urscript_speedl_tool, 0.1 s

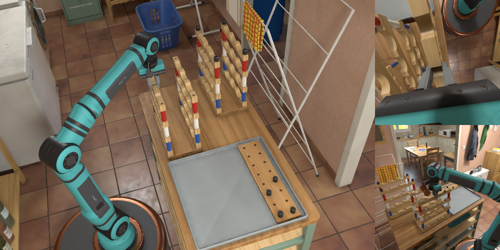R -243 1129 1363, 0 100 0, -96 0 -29, 24. Base. Camera 2300, -6 71 70, 100 8 0

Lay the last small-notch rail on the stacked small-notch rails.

speedl(in_tool([0.000, 0.002, -0.054, 0.00, 0.00, 0.00]), a=5)
rq_move(165)
set_base([0.000, 0.000, 0.00])
